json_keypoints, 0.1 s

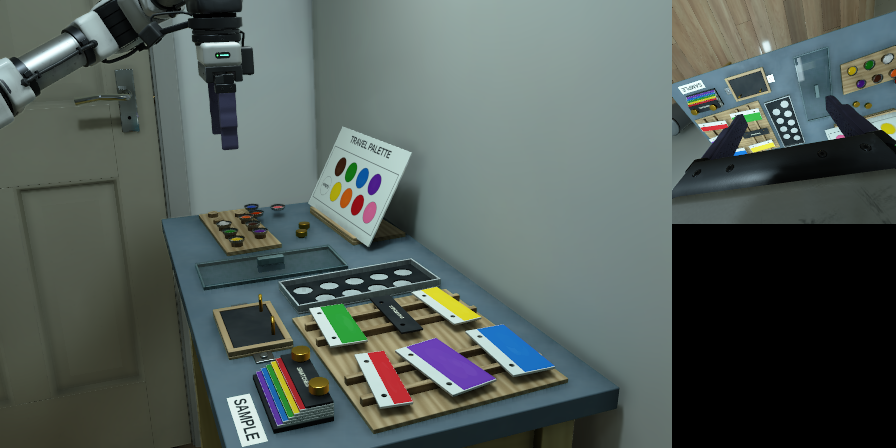R 646 -163 247, 0 0 -100, 0 100 0, 110. Base. Camera 550 -1065 407, 26 91 -31, 96 -28 -2
{"arm": {"points": [645.8, -162.8, 367.3, 645.9, -227.9, 247.4, 645.9, -97.9, 247.3]}, "base": [0.0, 0.0, 0.000]}

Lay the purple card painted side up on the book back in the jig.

{"arm": {"points": [646.3, -163.1, 366.9, 646.4, -228.0, 246.9, 646.4, -98.0, 246.9]}, "base": [9.6, -34.1, 0.000]}
